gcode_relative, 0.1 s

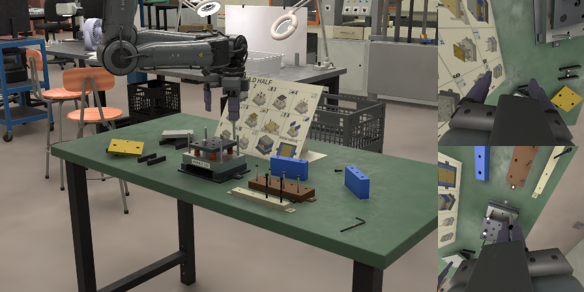R 314 -108 209, 0 0 -100, -31 -95 0, 11. L 300 200 170, 0 0 -100, -94 -34 1, 80. Base. Camera 116 -1790 622, 9 95 -29, 100 -9 -2

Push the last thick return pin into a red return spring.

T1 G91 G1 X-17.6 Y15.0 Z9.1 A0.0 B0.0 C0.0 S6.5
